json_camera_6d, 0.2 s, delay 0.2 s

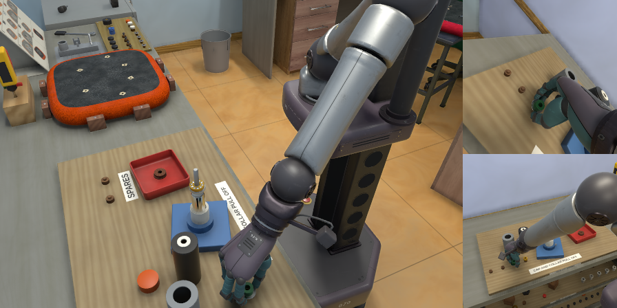R 30 258 721, -1 77 64, -74 42 -52, 27, tips 15 24 125, 24 65 126, 6 67 125, -10 40 65, -21 39 59. Camera 1478, 0 -76 -65
{"arm": {"position": [0.030, 0.258, 0.721], "rotation": [0.669, 0.479, -0.568, -0.743, 0.421, -0.521], "gripper": 0.027, "thumb": [0.015, 0.024, 0.125], "index": [0.024, 0.065, 0.126], "middle": [0.006, 0.067, 0.125], "ring": [-0.010, 0.040, 0.065], "little": [-0.021, 0.039, 0.059]}}

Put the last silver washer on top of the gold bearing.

{"arm": {"position": [0.029, 0.252, 0.716], "rotation": [0.669, 0.479, -0.568, -0.743, 0.421, -0.521], "gripper": 0.012, "thumb": [0.016, 0.033, 0.123], "index": [0.023, 0.059, 0.125], "middle": [0.006, 0.063, 0.124], "ring": [-0.010, 0.040, 0.061], "little": [-0.020, 0.040, 0.054]}}
